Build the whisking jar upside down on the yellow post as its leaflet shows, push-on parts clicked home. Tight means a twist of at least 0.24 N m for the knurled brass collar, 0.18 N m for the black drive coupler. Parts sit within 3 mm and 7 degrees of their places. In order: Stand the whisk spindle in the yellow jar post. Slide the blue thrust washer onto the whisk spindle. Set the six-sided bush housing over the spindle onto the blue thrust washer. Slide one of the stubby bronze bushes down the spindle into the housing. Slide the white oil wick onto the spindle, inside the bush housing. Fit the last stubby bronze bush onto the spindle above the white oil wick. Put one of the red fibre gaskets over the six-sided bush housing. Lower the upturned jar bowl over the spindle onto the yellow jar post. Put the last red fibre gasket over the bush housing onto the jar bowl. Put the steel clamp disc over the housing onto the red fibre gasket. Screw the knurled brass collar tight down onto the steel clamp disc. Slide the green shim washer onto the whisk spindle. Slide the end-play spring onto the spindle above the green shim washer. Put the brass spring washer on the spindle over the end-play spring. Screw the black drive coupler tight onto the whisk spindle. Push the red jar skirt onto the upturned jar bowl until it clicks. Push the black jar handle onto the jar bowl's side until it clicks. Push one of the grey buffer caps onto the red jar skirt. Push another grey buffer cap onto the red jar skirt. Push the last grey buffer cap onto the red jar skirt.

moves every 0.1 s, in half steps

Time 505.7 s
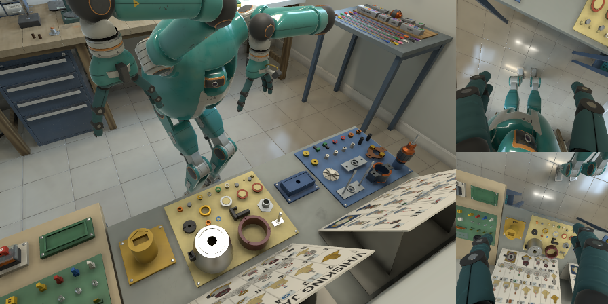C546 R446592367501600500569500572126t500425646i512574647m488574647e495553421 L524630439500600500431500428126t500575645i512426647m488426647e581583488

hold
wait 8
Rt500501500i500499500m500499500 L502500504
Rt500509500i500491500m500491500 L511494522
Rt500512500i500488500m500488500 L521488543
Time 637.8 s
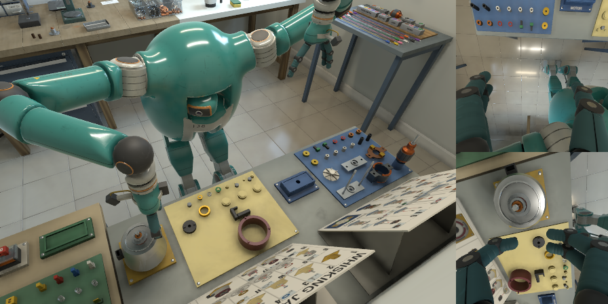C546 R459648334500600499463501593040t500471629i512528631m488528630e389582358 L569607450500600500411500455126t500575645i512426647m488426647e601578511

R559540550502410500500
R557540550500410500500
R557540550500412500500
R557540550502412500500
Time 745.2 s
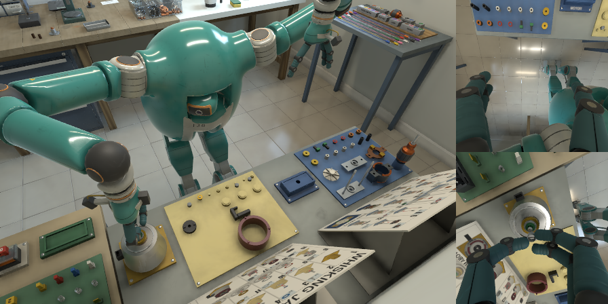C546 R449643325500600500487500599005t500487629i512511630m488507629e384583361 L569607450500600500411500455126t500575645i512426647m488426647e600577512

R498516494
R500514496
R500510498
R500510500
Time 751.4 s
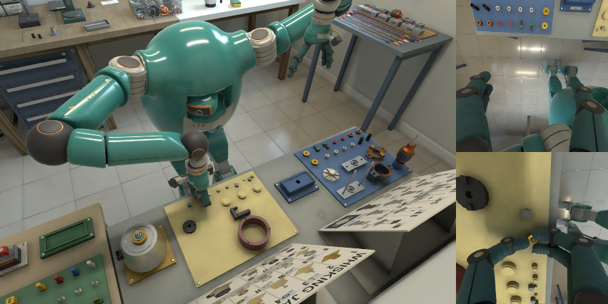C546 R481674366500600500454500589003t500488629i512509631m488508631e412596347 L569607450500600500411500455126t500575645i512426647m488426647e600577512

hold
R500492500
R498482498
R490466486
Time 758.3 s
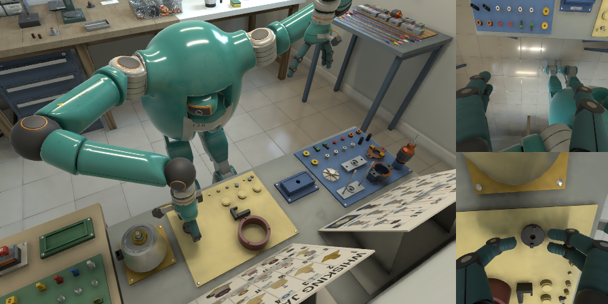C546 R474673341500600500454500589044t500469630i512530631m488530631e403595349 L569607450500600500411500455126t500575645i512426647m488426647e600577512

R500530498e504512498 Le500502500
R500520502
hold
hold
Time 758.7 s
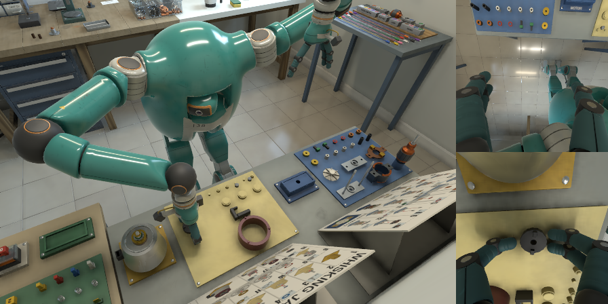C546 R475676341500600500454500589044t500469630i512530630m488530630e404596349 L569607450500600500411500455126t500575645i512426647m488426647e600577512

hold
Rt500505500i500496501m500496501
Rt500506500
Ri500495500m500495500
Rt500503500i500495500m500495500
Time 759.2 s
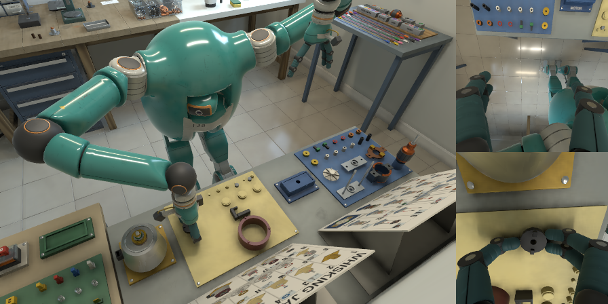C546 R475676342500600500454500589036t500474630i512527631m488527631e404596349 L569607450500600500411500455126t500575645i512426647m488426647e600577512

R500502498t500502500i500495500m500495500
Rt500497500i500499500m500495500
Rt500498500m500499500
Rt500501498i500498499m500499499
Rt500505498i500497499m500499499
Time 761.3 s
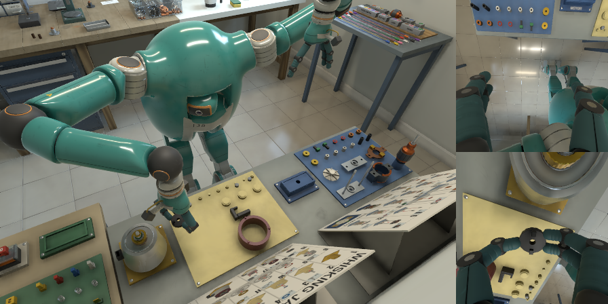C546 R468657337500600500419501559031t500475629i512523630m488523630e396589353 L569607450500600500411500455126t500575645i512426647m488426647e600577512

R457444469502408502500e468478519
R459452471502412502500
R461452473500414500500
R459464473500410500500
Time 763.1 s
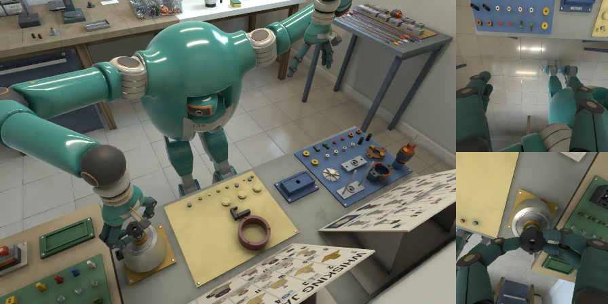C546 R447644324500600500439500421031t500475629i512523630m488523630e383585361 L569607450500600500411500455126t500575645i512426647m488426647e600577512

R500512500
R500510500
R500510500
R500510500
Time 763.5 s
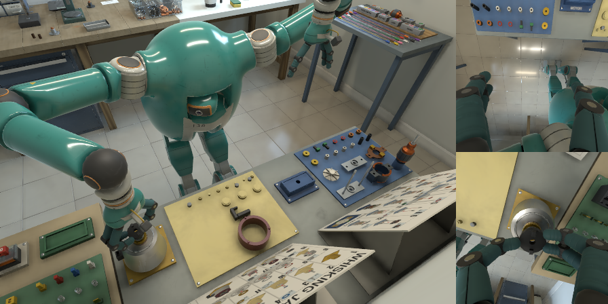C546 R447646324500600500439500421031t500475629i512523630m488523630e383586361 L569607450500600500411500455126t500575645i512426647m488426647e600577512

R500506500
R500502500
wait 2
R500504500t500506498i500494498m500494498
R500508500500508500500
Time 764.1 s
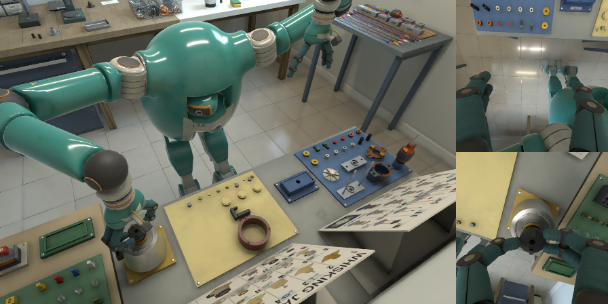C546 R447647324500600500439500421031t500475629i512523630m488523630e383586361 L569607450500600500411500455126t500575645i512426647m488426647e600577512

R500508500498544500500t500507498i500493498
R500502500498582500500t500507497m500494498
R500502500500600500500
R500502500500604500500
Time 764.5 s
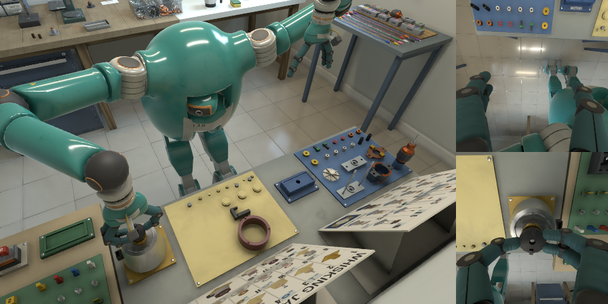C546 R447648324500600500413500451031t500475629i512523630m488523630e383587361 L569607450500600500411500455126t500575645i512426647m488426647e600577512

R502502500500606500500
R502502500498606500500e500492502
R502502500498604500500
R502502500500600500500
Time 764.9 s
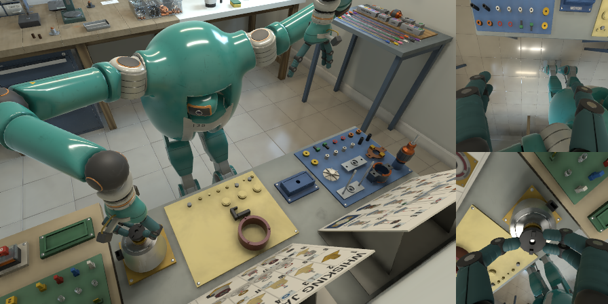C546 R447648324500600500406500535031t500475629i512523630m488523630e383586361 L569607450500600500411500455126t500575645i512426647m488426647e600577512

R502502500500576500500
R502502500500550500500
R502502500500538500500
R502502500500536500500
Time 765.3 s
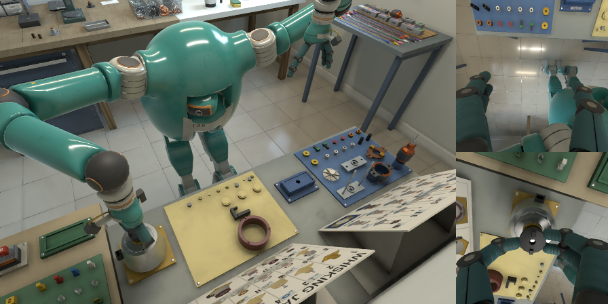C546 R447648324500600500428500570031t500475629i512523630m488523630e383586361 L569607450500600500411500455126t500575645i512426647m488426647e600577512

R502502500500534500500
R502502498500538500500
R502502498500562500500
R500502498500588500500e504492500
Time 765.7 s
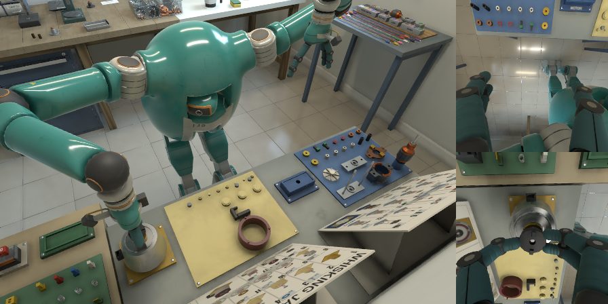C546 R448648324500600500459500591030t500475629i512523630m488522630e384586360 L569607450500600500411500455126t500575645i512426647m488426647e600577512

R500502500498602500500
R500502500498604500500
R500502498500606500500
R502502498500606500500
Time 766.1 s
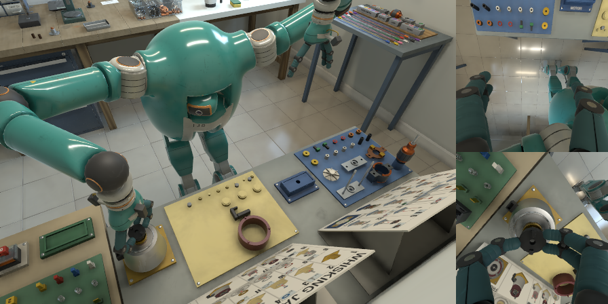C546 R447648324500600500533500594030t500475629i512523630m488522630e384585361 L569607450500600500411500455126t500575645i512426647m488426647e600577512

R502502498500606500500
R500502500498606500500e502490502
R500502500498604500500
R500502498500600500500
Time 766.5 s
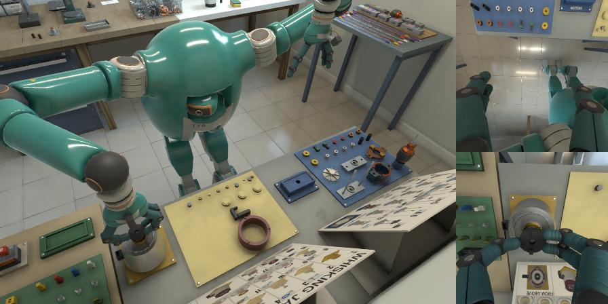C546 R447648324500600500590500544030t500475629i512523630m488522630e384584361 L569607450500600500411500455126t500575645i512426647m488426647e600577512

R500502498500576500500
R500502498500550500500
R500502500500538500500
R500502498500536500500
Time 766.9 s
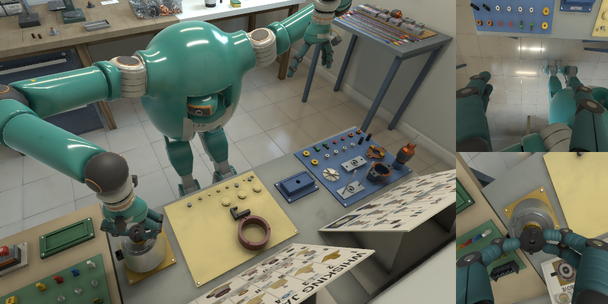C546 R447648324500600500600500501030t500475629i512523630m488522630e384584361 L569607450500600500411500455126t500575645i512426647m488426647e600577512

R500502498498534500500
R502502498498532500500
R502502498500520500500
hold
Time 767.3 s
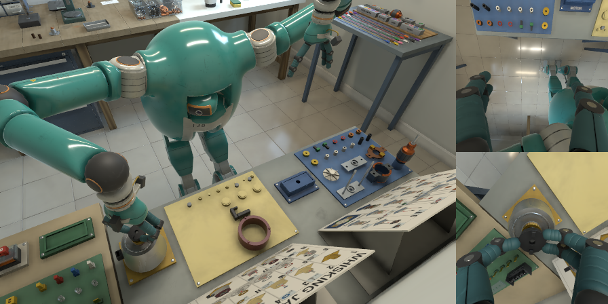C546 R447648324500600500598500480030t500475629i512523630m488522630e384584361 L569607450500600500411500455126t500575645i512426647m488426647e600577512

hold
R500500500500500500500
hold
hold
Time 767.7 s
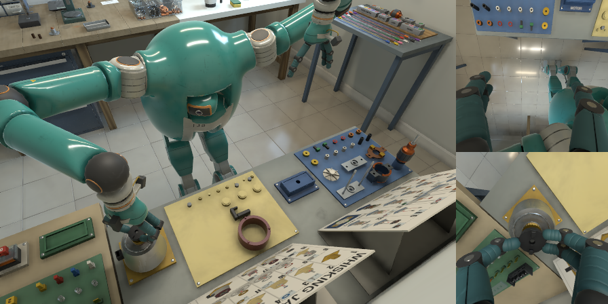C546 R447648324499600501598501479030t500475629i512523630m488522630e384584361 L569607450500600500411500455126t500575645i512426647m488426647e600577512

hold
Rt500506498i500495498
Rt500503499i500498499m500498499
Rt500499500i500501500m500501500
Rt500498500i500502500m500502500
Rt500497500i500503500m500503500
Rt500496500i500504500m500504500
Rt500496500m500504500
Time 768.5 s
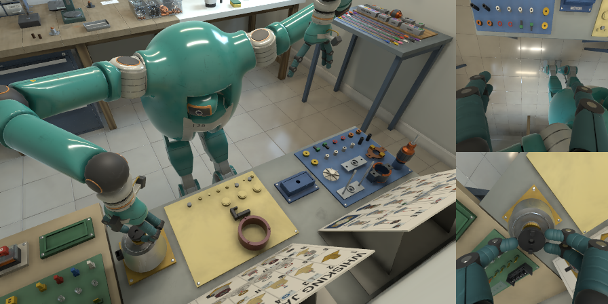C546 R447648324500600500598501479038t500471629i512526630m488525630e384584361 L569607450500600500411500455126t500575645i512426647m488426647e600577512

Rt500498500i500503500m500504500
hold
hold
R500500500500496500500
R500500498500462498500
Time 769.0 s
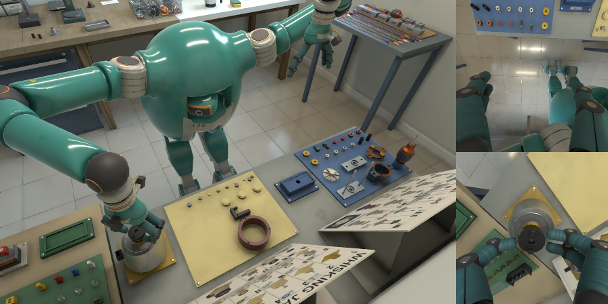C546 R447648324500600500599500483042t500469629i512529630m488529631e384584361 L569607450500600500411500455126t500575645i512426647m488426647e600577512

R500500498500418498500
R500500498500394500500
R500502500500388500500
R502500500502388500500e502496500
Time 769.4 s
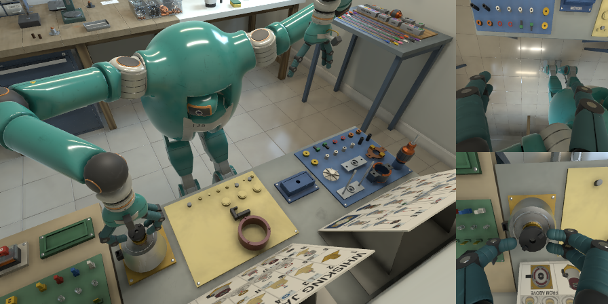C546 R447648323500600500588500547042t500469629i512529630m488529631e384585361 L569607450500600500411500455126t500575645i512426647m488426647e600577512

R500500500502386500500
R502498500500386500500
R500500500500388500500
R500500500500388500500
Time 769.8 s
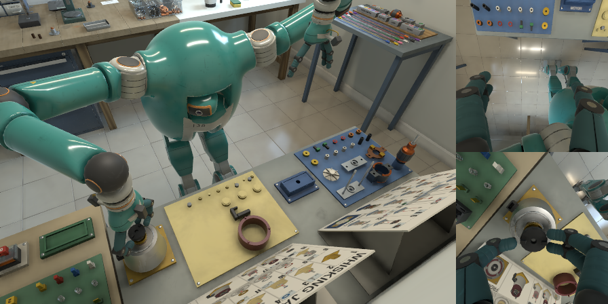C546 R447648323500600500524500597042t500469629i512529630m488529631e384585361 L569607450500600500411500455126t500575645i512426647m488426647e600577512

R500500500500388500500
R502500502502386500500
R502498502502386500500e502496500
R500500502500388500500
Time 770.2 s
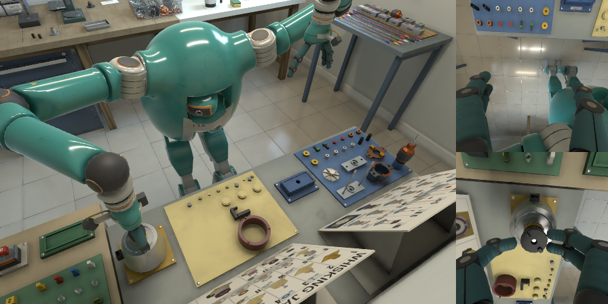C546 R448648323500600500436500577042t500469629i512529630m488529631e384586360 L569607450500600500411500455126t500575645i512426647m488426647e600577512

R500498500500388500500
R500500500502388500500
R500500502502388500500
R500500502500386500500
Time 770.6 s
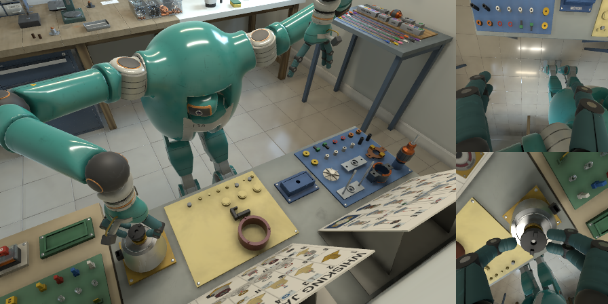C546 R448648324500600500401500515042t500469629i512529630m488529631e384587360 L569607450500600500411500455126t500575645i512426647m488426647e600577512

R500500502500386498500e498498502
R498500500500386500500
R500500500500388500500
R500500500502388500500
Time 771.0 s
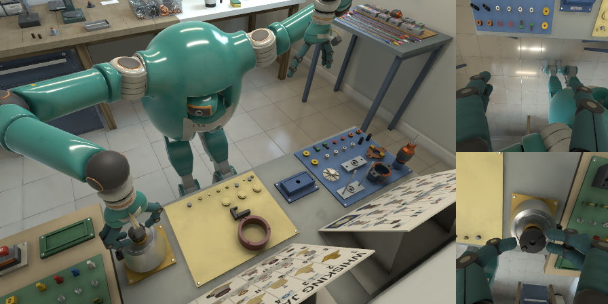C546 R448648324500600500429500429042t500469629i512529630m488529631e383587360 L569607450500600500411500455126t500575645i512426647m488426647e600577512

R500500500502386500500
R498500500500386500500e498498502
R498500502500388500500
R500500500502388500500
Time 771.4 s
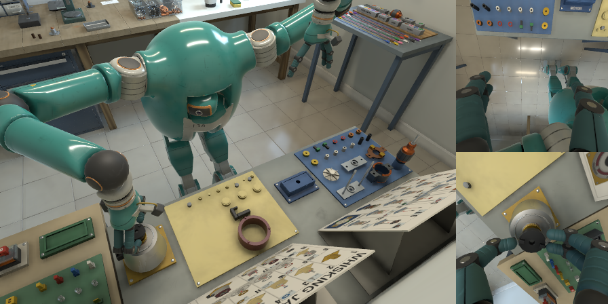C546 R447648324500600500505500400042t500469629i512529630m488529631e383588360 L569607450500600500411500455126t500575645i512426647m488426647e600577512

R500500500502386500500
R498500500500386500500
R498500500500390500500t500505500i500498500m500498500e498496502
R500500500500424500500t500508500i500495500m500495500
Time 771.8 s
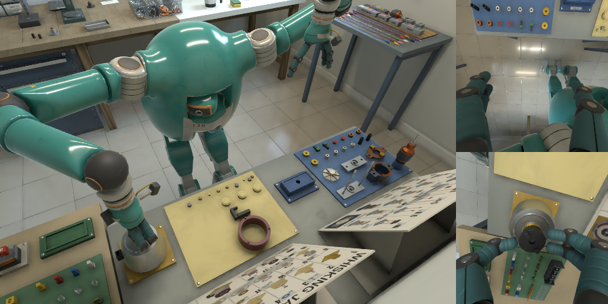C546 R447648324500600500575500434039t500472629i512528630m488528631e383588360 L569607450500600500411500455126t500575645i512426647m488426647e600577512

R500500498500468500500
R500502500t500503500i500495500m500495500
Rt500497500i500495500m500501500
Rt500498500i500499500m500499500
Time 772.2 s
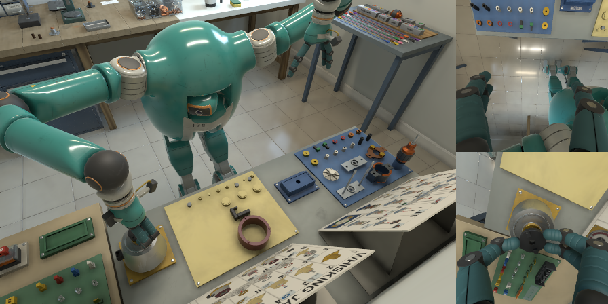C546 R447648324500600500579500439033t500473629i512523631m488525631e383588360 L569607450500600500411500455126t500575645i512426647m488426647e600577512

Rt500502499i500499499m500497499
Rt500505498i500499499m500495498
R500500500500504500500t500502499i500500499m500498499
R500502500500538500500t500502499i500499500m500498499
R500504500500582500500t500503499m500497499
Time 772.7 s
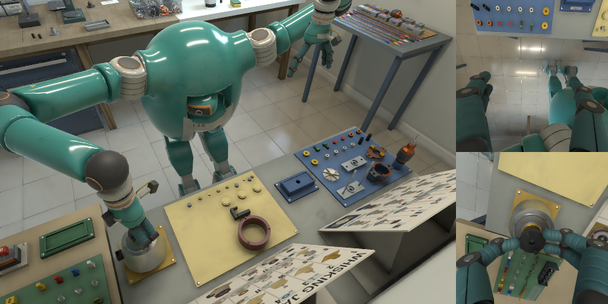C546 R447648324500600500572500431032t500474629i512523630m488524630e383588360 L569607450500600500411500455126t500575645i512426647m488426647e600577512

R500504500500606500500i500498500
R500502500500612500500i500498499
R500502500500612500500t500504499i500497499m500496499e502496500
R502502500500614500500t500505499m500495499
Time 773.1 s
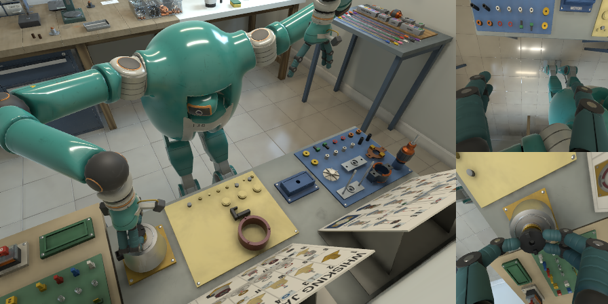C546 R447648324500600500501500400032t500475628i512523630m488524630e383588360 L569607450500600500411500455126t500575645i512426647m488426647e600577512

R502502500498614500500m500495498
R502502500498614500500t500507498i500495499m500493498
R500502500500614500500e502496500
R500502500500612500500t500506498
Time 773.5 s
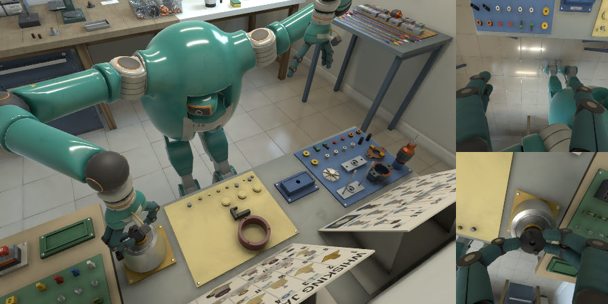C546 R447648324500600500426500433031t500475629i512523630m488524630e383588360 L569607450500600500411500455126t500575645i512426647m488426647e600577512

R502502500500612500500
R502502500500612500500
R502502498500614500500e504492500
R502502498498614500500
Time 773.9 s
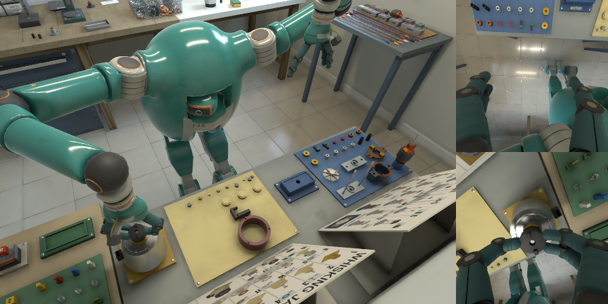C546 R447648324500600500400500499031t500476629i512523630m488524630e383587360 L569607450500600500411500455126t500575645i512426647m488426647e600577512

R502502500498614500500
R500502500500612500500
R502502500500612500500
R502502500500614500500
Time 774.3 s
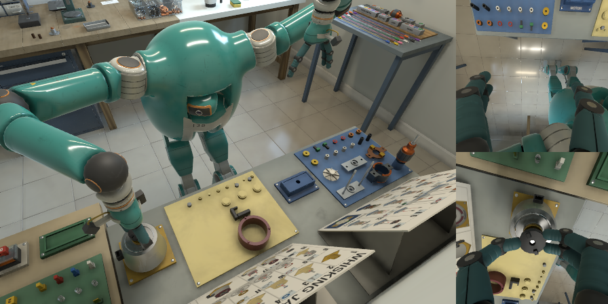C546 R447648323500600500440500580031t500476629i512523630m488524630e383586360 L569607450500600500411500455126t500575645i512426647m488426647e600577512

R502502500500614500500e502496500
R502502498500614500500
R502502498498612500500
R500504500498612500500
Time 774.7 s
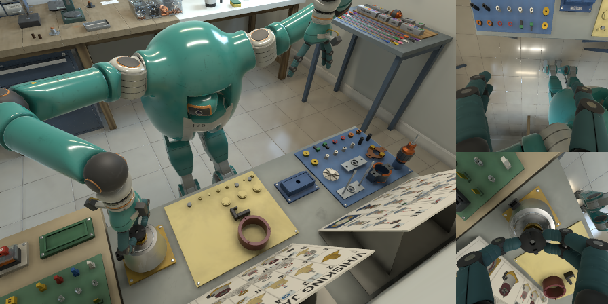C546 R447648324500600500519500598031t500475629i512523630m488524630e383586361 L569607450500600500411500455126t500575645i512426647m488426647e600577512

R500504500498612500500e502490502
R500502498500612500500
R502502498500614500500
R500502500498614500500
